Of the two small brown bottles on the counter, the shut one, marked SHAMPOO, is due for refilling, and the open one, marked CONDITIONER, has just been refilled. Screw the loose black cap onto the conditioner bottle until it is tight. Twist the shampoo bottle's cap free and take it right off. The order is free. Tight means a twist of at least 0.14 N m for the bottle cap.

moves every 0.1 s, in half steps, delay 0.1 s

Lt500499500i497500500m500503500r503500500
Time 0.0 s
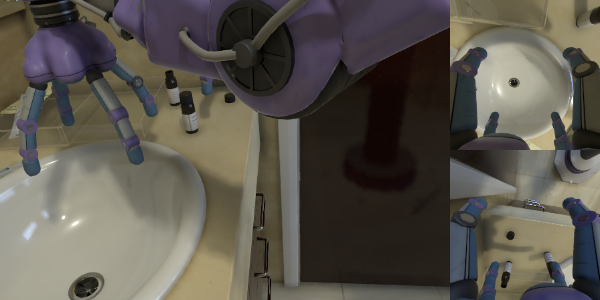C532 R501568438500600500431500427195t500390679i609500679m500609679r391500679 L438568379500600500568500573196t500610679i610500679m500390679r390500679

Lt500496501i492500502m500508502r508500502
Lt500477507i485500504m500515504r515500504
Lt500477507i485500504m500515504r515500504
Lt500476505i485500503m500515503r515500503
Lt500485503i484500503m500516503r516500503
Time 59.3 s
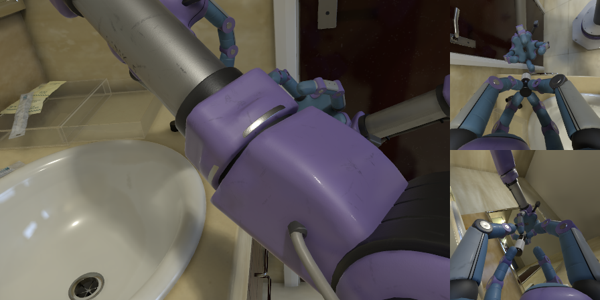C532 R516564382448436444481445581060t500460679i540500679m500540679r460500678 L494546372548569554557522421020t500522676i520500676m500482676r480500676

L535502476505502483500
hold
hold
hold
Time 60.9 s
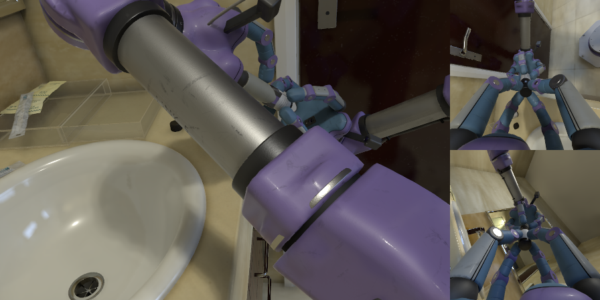C532 R516564382448436444481445581021t500481679i519500678m500521679r478500678 L505552372555563555558519421018t500521676i519500676m500483675r481500676

Rt500519489i475500484m500471482r526500484
Rt500516491i478500487m500475485r522500487
Rt500517490i477500486m500473484r524500486
Rt500516491i478500487m500475485r522500487
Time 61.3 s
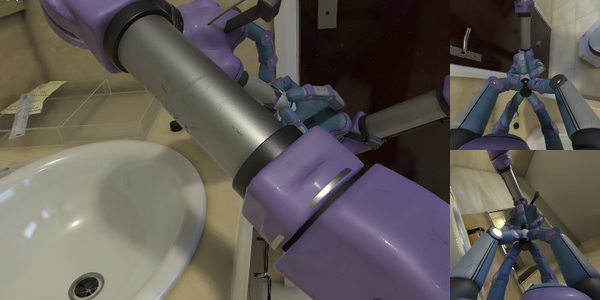C532 R516564382448436444481445581020t500481679i519500678m500521679r479500678 L505552372555563555558519421018t500521676i519500676m500483675r481500676

hold
Li474501483m499522486r526501483
hold
hold
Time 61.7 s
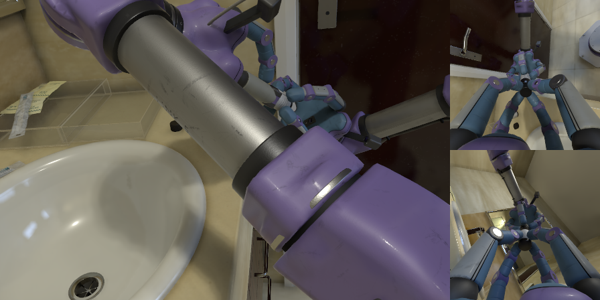C532 R516564382448436444481445581021t500481679i519500678m500521679r479500678 L505552372555563555558519421018t500521676i519500676m500483675r481500676

L502500502512514512500
L502500502524530527500
Rt500517490i477500486m499473484r524499486 L502500502534542537500
Rt500519488i474500484m499470481r527499484 L502500502541550544500
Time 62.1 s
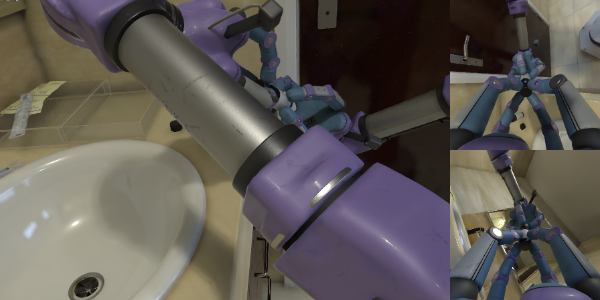C532 R516564382448436444481445581020t500481679i519500678m500521679r479501678 L505552372555563555543535417018t500521676i519500676m499483675r481500676

Rt500521487i471500482m499467479r529499482 L504500499546556549500
Rt500523486i470500480m499466477r531499480 L504500499547558551500
Rt500517490i477501486m499473483r524499486 L504500499547558551500
Rt500518489i476501485m499472482r525499485 L502500502547558551500
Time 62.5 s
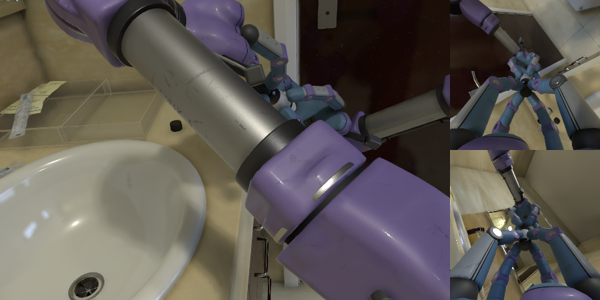C532 R516564382448436444481445581020t500481678i519500678m500521679r479500678 L506551372554565554489569428018t500521676i519500676m499483675r481500676

Rt500516491i479501488m498475485r522499488 L502502500546558549500
Rt500517490i477501487m498473484r523499487 L504502499546558549500
Rt500516491i479501488m499475485r522499488 L504502499548558551500
Rt500517490i477500487m499473484r524499486 L502502500548558551500
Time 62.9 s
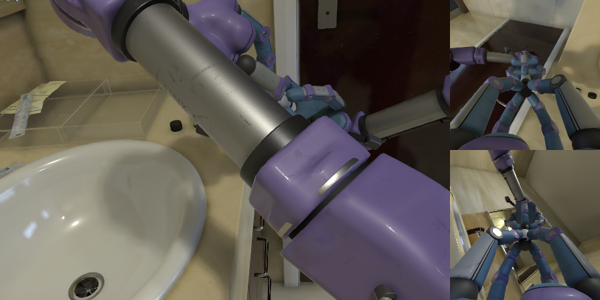C532 R516564382448436444481445581020t500481678i519500678m500521679r479500678 L506552372553566553438573471018t500521676i519500676m499483675r481500676

Rt500520488i474500484m499470481r527499484 L502502498547558551500i475502484m501521487r526500483
Rt500522487i471501482m499468479r529499482 L502502498547558551500
Rt500517490i478501487m499475485r522499487 L502502500548560551500
Rt500516491i479501488 L502504500546558549500
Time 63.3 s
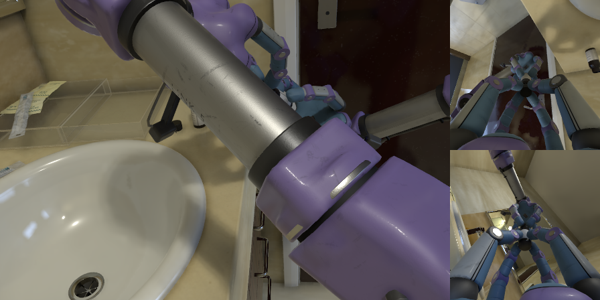C532 R516564382448436444481445581020t500481678i519500678m500521679r479500678 L506552372551567554414544527018t500521676i519500676m499483675r481500676

Rt500518490i477501487m498473484r523499487 L502502500536544539500
Rt500520488i474502484m497470481r526498484 L502502500526532526500
Rt500522487i471502481m496468479r529498482 L500502500520526521500
Rt500523486i469502480m496466478r530497481 L500502500520524521500t500482489m504521486r527497482
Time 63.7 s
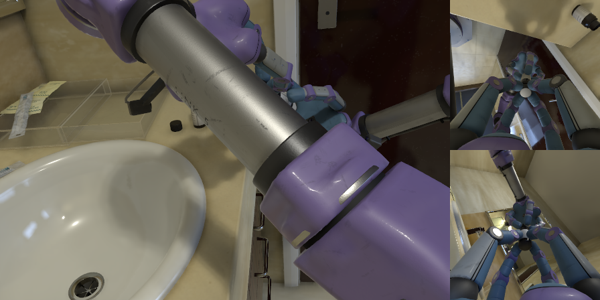C532 R516564382448436444481445581020t500481678i519499679m502521679r479501678 L506552371551566555421511560019t500521676i518499676m497483675r481503676

Ri469503480 L500502500520524521500i475505484m505521487r527495483
L500502500519524519500
L500502500520524521500i476507484m507521487
L500502500520524521500r527493482
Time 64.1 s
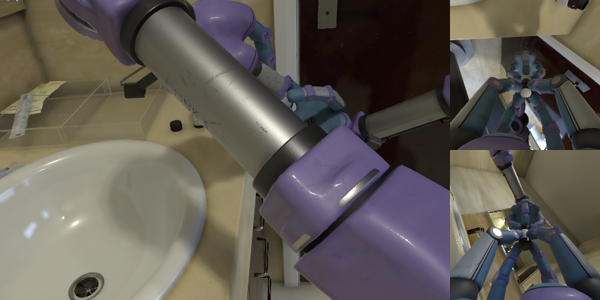C532 R516564382448436444482444581020t500481678i519498679m502520679r479502678 L506552372550566556432490573018t500521676i518497675m496483675r481504676

Ri469504480m494466478r529495482 L500502500520524521500
L500502500517522520500i476508484m508521487r527492482
L500502500510514513500
L500502500505506505500i476510485m509521487r527490482
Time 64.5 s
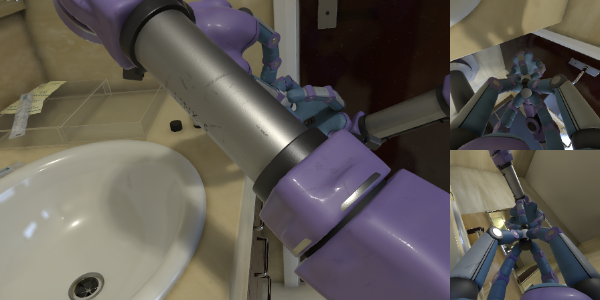C532 R516564382448436444482444581020t500481679i519498679m503520679r480502678 L506552371550566557447471580018t500521676i518497675m496483675r481504676

Ri469506479m492467477r529494481
hold
L502500500498498500500t499484490i478511485m509519488r526488483
Ri469507480m491467478r529493482 L502500500491490493500t499487492i482512488m510516491r522487486
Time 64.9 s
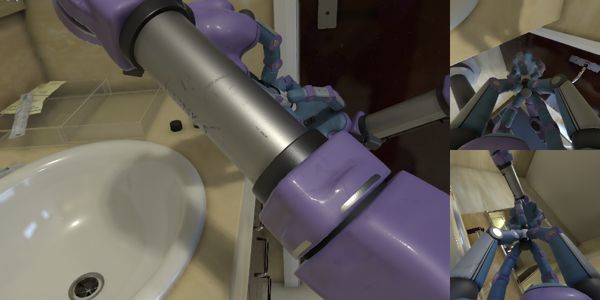C532 R516564382448436444482444581020t500481679i519498679m503520679r480502678 L506552371550565557448470580018t500521676i517497676m496483675r481504676

L500500500485482484500t499488494i484513490m510513493r520487488
Rr529492481 L500500502483480480500t499490495i485513491m509512494r518487489
L500502502481480483500t499490495i486512491m508511494r517488490
L502502502486482486500t499490494i486511491m507510494r516489490
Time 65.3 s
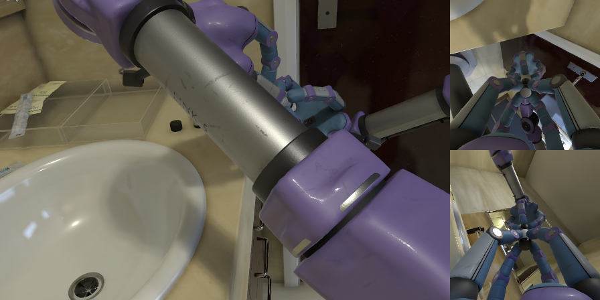C532 R516564382448436444482444581020t500481678i519498679m502520679r479501678 L506552371550566556435486575020t500521676i519500676m499482676r481501676

L502500500490486489500t499491495i486509492m506510495r515490492
L502500500495494495500t499492496i487507493m505508496r512492493
Rt501523485i469507479m491466477r529492481 Lt499492496
Lt499492496
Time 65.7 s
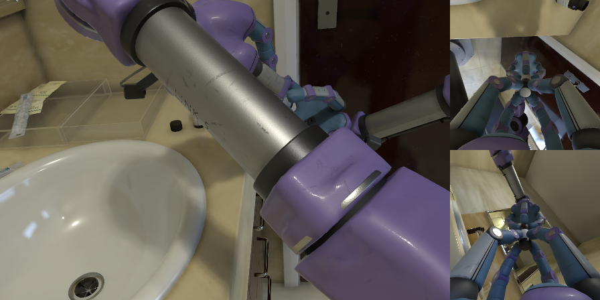C532 R516564382448436444482444581020t500481678i519499679m501520679r479501678 L506552371550566556428496569020t500521676i520501677m501482676r481499676

Lt499492496i487507492r512493493
Rt501518490i477504486m496474484r523496487
Rt500506497i492502496m498491495r508498496
Rt500499500i501500500m500501500r499500500
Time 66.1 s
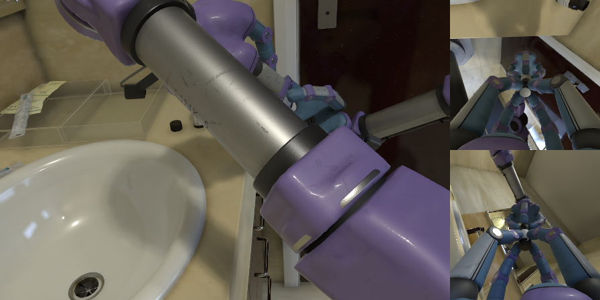C532 R516564382448436444482444581020t500481678i519499678m501521679r479500678 L506552371550566556428496569020t500521676i520501677m501482676r481499676

Rt500497500i503500500m499503500r497499500
Rt500495500i504501500m498504500r495498500 Li486505492m503509495r511495493
Rt500484499i518502499m498517499r484498499 L500500500500500500500i485501492m499509495r510499495
Rt500482499i520502499m499518499r483500500 Lt500497498i489499495m496504498r503502499
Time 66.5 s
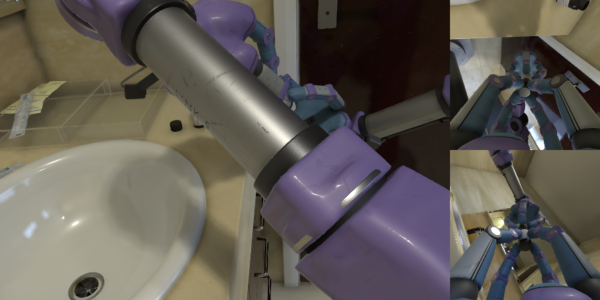C532 R516564382448436444481445581030t500476679i524499679m501525679r475500678 L506552371550566556428495570019t500520676i521505677m506482676r483494674

Rt500487500i514501500m500513500r488500501 Li489498495m495504498
Rt500495501i506500501 Lr504502498
Li490499495r506501497
hold
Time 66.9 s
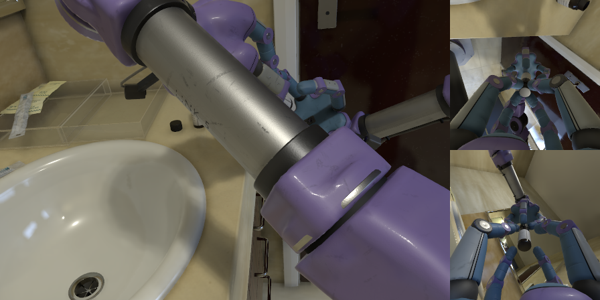C532 R516564382448436444481445581061t500460679i540500679m500540679r460500679 L506552371550566556428496570021t500521676i521502677m502481677r481497676

Li491499495
Lr507501496
hold
L498496498
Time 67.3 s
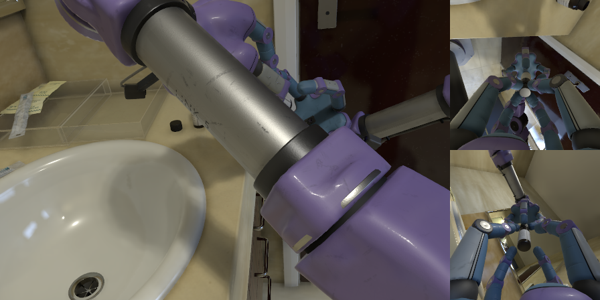C532 R516564382448436444481445581061t500460679i540500679m500540679r460500679 L506552371550566556428495570021t500521676i520501677m501481677r481498676

L485480484i491499495
L467466473500500502500
L446470492495500509500r507501496
L433484527491500518500m500506497
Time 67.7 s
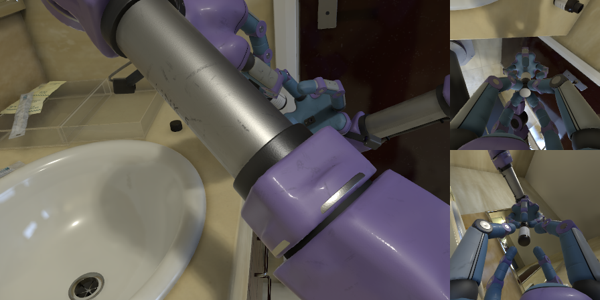C532 R516564382448436444481445581061t500460679i540500679m500540679r460500679 L501548368549567556428495569021t500521676i520500676m501481677r481498676

L428504556486498525500t500496498i490499495m500508496r509501495
L430520568480496527500t500495497i488499494m500509495r511501494
L433530575476496528500t500493497i486499493m500511494r512501493
L437534577472496527500
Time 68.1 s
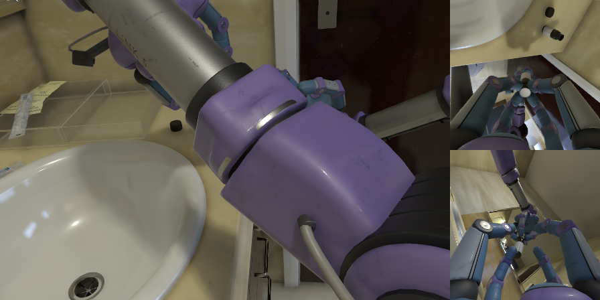C532 R516564382448436444481445581061t500460679i540500679m500540679r460500679 L485550379536580547429491570020t500521676i520500676m500481676r481499676

L443534574470496525500
L446532571470496525500
L448530571468496525500
L452528568467496523500
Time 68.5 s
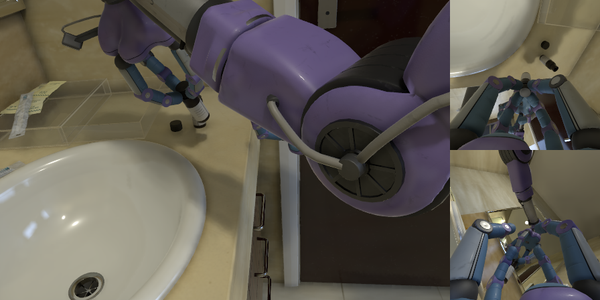C532 R516564382448436444481445581061t500460679i540500679m500540679r460500679 L472558394521594528429495570020t500521676i520500676m500481676r481499676

L457526561471494523500
L462526555475494522500
L469524547477496522500
L472524543481498521500
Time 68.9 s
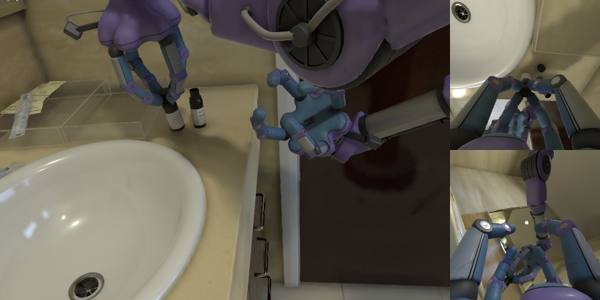C532 R516564382448436444481445581061t500460679i540500679m500540679r460500679 L462564406507599508427500568020t500521676i520500676m500481676r481499676

L481518531487500518500
L490508516494500511500
hold
hold
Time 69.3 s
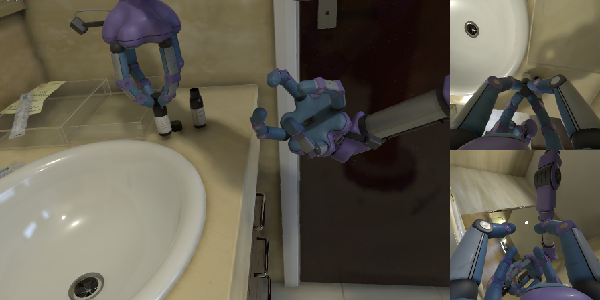C532 R516564382448436444481445581061t500460679i540500679m500540679r460500679 L458566411498600499426499567020t500521676i520500676m500481676r481499676

L502502502
L502500502500500502500
hold
L500500500i487498493r512501494
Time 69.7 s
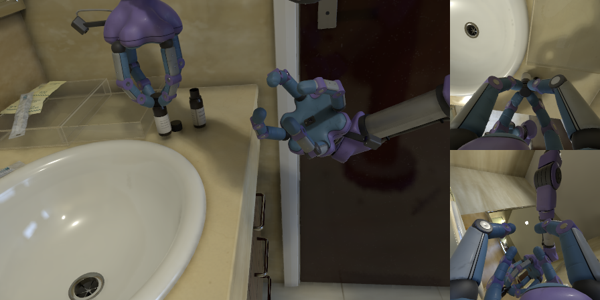C532 R516564382448436444481445581061t500460679i540500679m500540679r460500679 L459567411497600499426498567020t500521676i520500676m500481676r481499676

L500508500
L500514500
L500512500
L500508500
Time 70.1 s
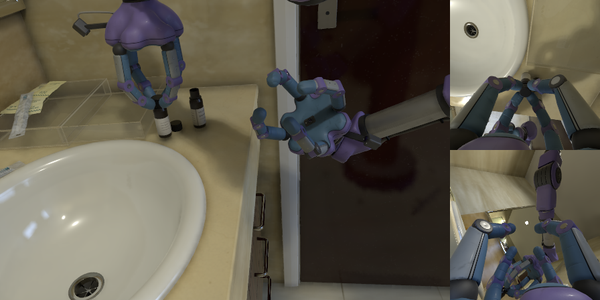C532 R516564382448436444481445581061t500460679i540500679m500540679r460500679 L459569411497600499426498567020t500521676i520499676m500481676r481499676

L500506500
hold
hold
Lt501495497i489499494m500509496r510501495
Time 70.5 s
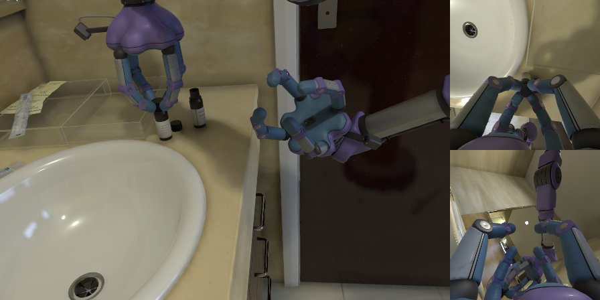C532 R516564382448436444481445581061t500460679i540500679m500540679r460500679 L459569411497600499426498567020t500521676i520499676m500481676r481499676

Lt500498499i496500498m500503498r504500498
Lt500501500i501500500m500499500r499500500
Lt500503500i503500500m500497500r497500500
Lt500505500i505500500m500495500r495500500
Lt500518501i518500501m500480501r481500501
Lt500519502i521500502m500478502r478501502
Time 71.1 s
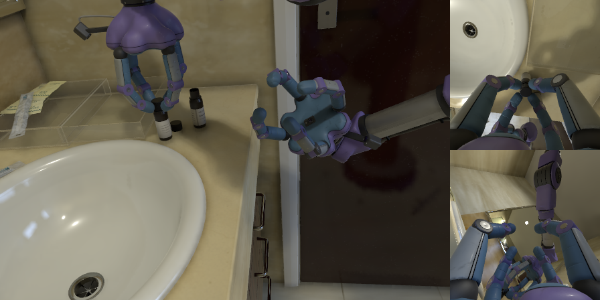C532 R516564382448436444481445581061t500460679i540500679m500540679r460500679 L459569411497600499426498567036t500529677i527500677m500474677r473499676

Lt500515502m500482502
hold
Lr497500501
Li502500500
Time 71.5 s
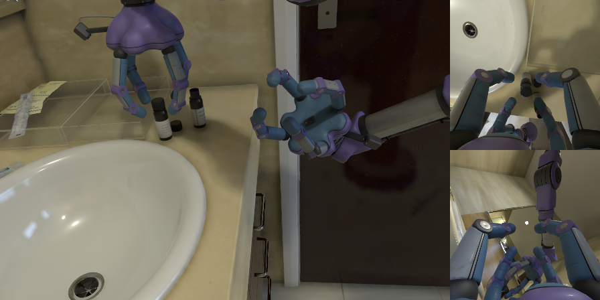C532 R516564382448436444481445581061t500460679i540500679m500540679r460500679 L459569411497600499426498567068t500544679i544500679m500456679r456500679

Lm500499500
L500498500500498500500
L500476502504484499500
L498454502506466499500
L498464500510440498500
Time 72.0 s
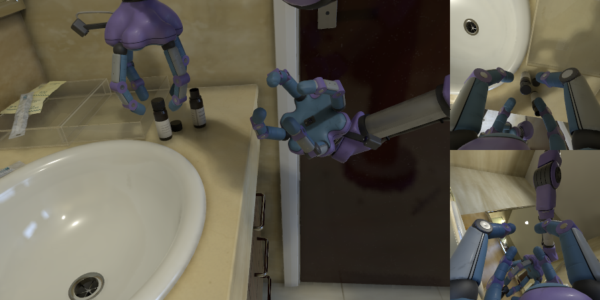C532 R516564382448436444481445581061t500460679i540500679m500540679r460500679 L458564411497600501418497557069t500544679i545500679m500456679r456500679

L498488500512416498500
L500500498513406494500
L500498498515404492500
L498496498517402491500
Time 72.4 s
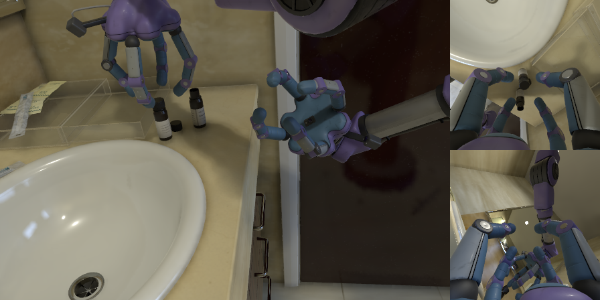C532 R516564382448436444481445581061t500460679i540500679m500540679r460500679 L458562411497599510400497494069t500544679i545500679m500456679r456500679

L498496500517402489500
L500496498518404487500
L500496498518406485500
L500494498517406481500
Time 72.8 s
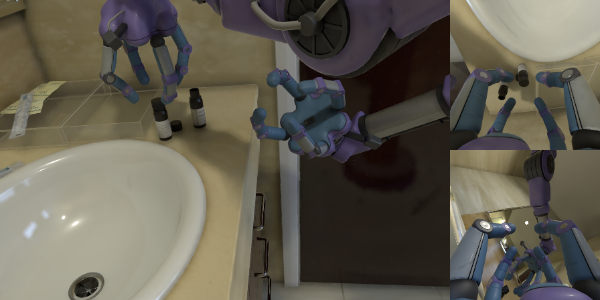C532 R516564382448436444481445581061t500460679i540500679m500540679r460500679 L458561412495598520430511429069t500544679i545500679m500456679r456500679

L500494498519406479500
L502496498519406477500
L502496498518406475500
L500494498520408473500
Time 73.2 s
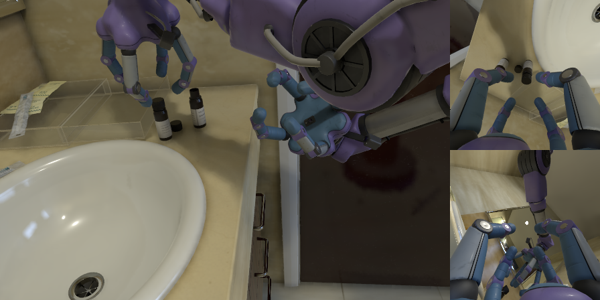C532 R516564382448436444481445581061t500460679i540500679m500540679r460500679 L458560412493595530496530405069t500544679i545500679m500456679r456500679

L499494496522408470500
L500494498521410468500
L502496498521410466500
L501496496521410466500
